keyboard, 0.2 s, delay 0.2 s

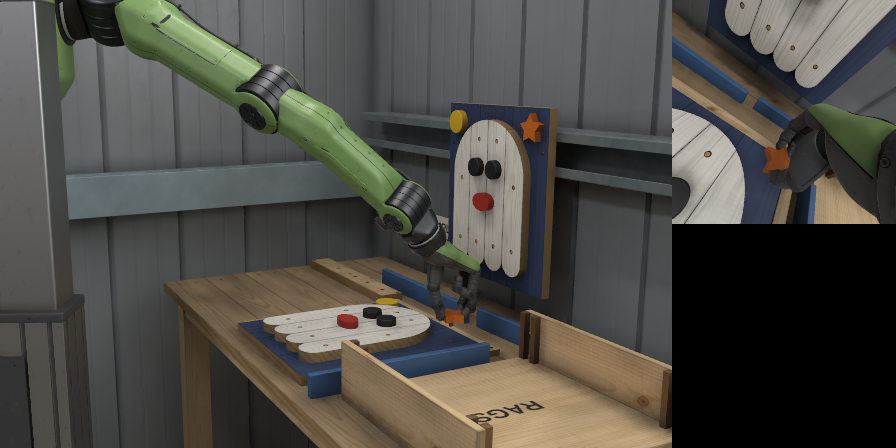R 202 415 1352, 2 100 -2, 90 -1 44, 27, tips 16 25 124, 24 68 125, 6 65 126, -10 43 56. Base. Camera 486, 0 19 98, 100 0 0

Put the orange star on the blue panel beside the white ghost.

> f20 x15
